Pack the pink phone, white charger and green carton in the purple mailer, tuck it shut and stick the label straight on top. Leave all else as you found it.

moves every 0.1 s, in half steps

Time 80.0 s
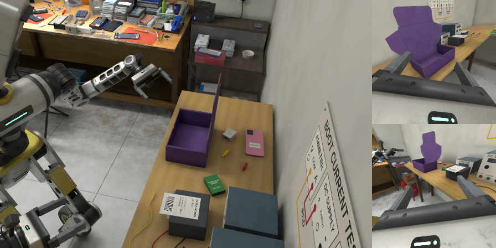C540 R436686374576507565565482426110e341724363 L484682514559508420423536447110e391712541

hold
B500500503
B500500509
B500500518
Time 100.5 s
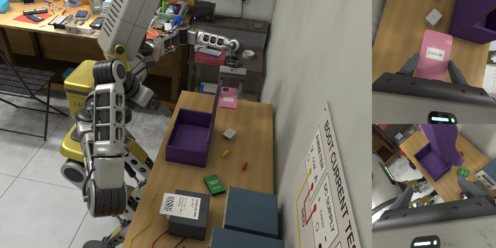C540 R485641436542577548576499435110e463652361 L556697531491584446401501517071e503660603

L413472538501502502500
L413480512
L417488484500504500500
L428494453
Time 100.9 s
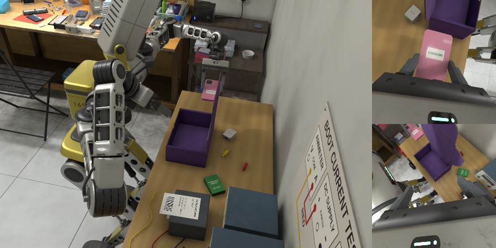C540 R485641436542577548576499435110e463652361 L537693534491584447402501519071e488657610

L440494427
L451494411
Re500502500 L457494406e559500474
L464496405
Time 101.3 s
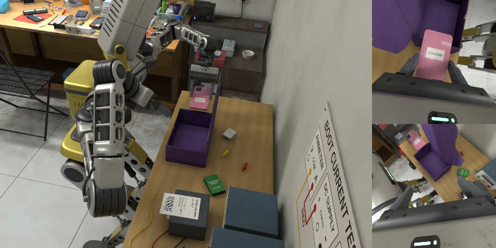C540 R485641436542577548576499435110e463652361 L525692515490584447402500519071e496658607

L467498403
L470500401498502501500
L475500400
L480502401e584496419
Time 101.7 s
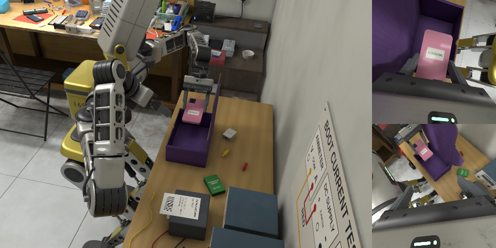C540 R485641436542577548576499435110e463652361 L518692494489584447402500520071e516658593

L486504407e571490415
L492504427
L497502450
L501500476
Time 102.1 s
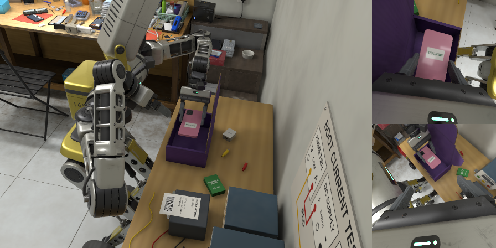C540 R485641436542577548576499435110e463652361 L516693477489584447402500520071e528657578

hold
L500500500
L500500500
L500502500
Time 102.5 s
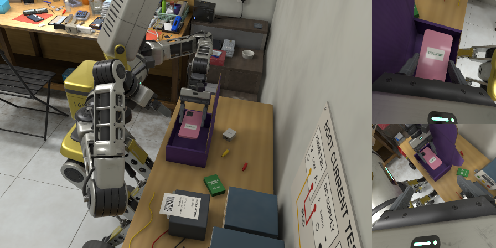C540 R485641436542577548576499435110e463652361 L516693476489584447402500520071e528657577

L500512500
L500524500
L500542500
L500558500
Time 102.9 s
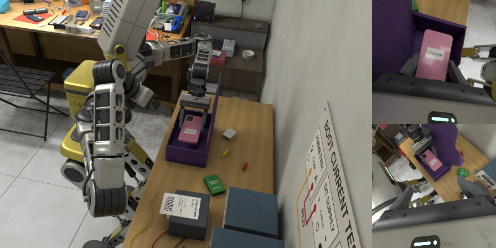C540 R485641436542577548576499435110e463652361 L516700476489584447402500520071e528660577

L498566501
L498564501
L500554500
L500542500
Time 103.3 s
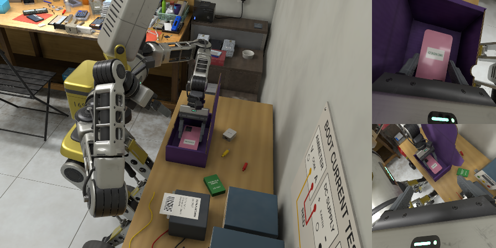C540 R485641436542577548576499435110e463652361 L516712476489584447402500520071e527667577

L500526500
L500514500500500500515
L500508500
hold
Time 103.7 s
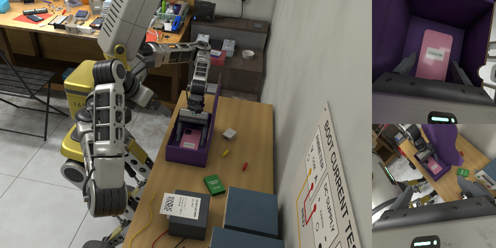C540 R485641436542577548576499435110e463652361 L516717476489584447402500520086e527670577

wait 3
L500498500
L500488500e503486501
L498474501
L499450503
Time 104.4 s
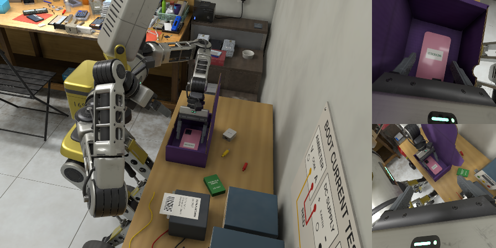C540 R485641436542577548576499435110e463652361 L516712476489584447402500520086e527667577

L500428507
L501418523500502500500
L502418541500504500500
L505430563500506500500
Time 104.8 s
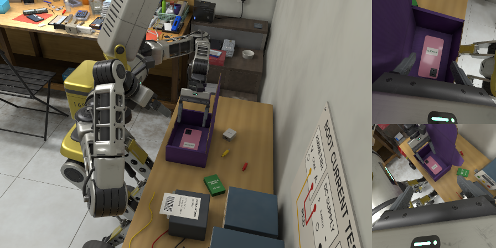C540 R485641436542577548576499435110e463652361 L516695483488584447402500522086e525659582

L508450580500506500500
L511478592500508500500
L515502599503510501500
L520522599503510501500
